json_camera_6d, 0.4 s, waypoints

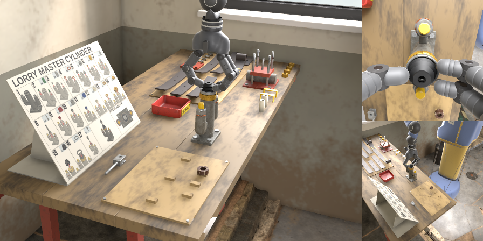R 83 -98 1351, -2 90 43, 92 18 -34, 33, tips 0 -29 158, 15 27 160, -15 27 160. Base. Camera 629, 2 -91 -41
{"arm": {"position": [0.083, -0.098, 1.351], "rotation": [0.387, -0.385, 0.838, 0.922, 0.182, -0.342], "gripper": 0.033, "thumb": [0.000, -0.029, 0.158], "index": [0.015, 0.027, 0.160], "middle": [-0.015, 0.027, 0.160]}, "base": [0.000, 0.000, 0.000]}

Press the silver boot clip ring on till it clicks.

{"arm": {"position": [0.083, -0.088, 1.354], "rotation": [0.385, -0.386, 0.838, 0.923, 0.183, -0.340], "gripper": 0.033, "thumb": [0.000, -0.029, 0.158], "index": [0.015, 0.026, 0.160], "middle": [-0.015, 0.026, 0.160]}, "base": [0.000, 0.000, 0.000]}
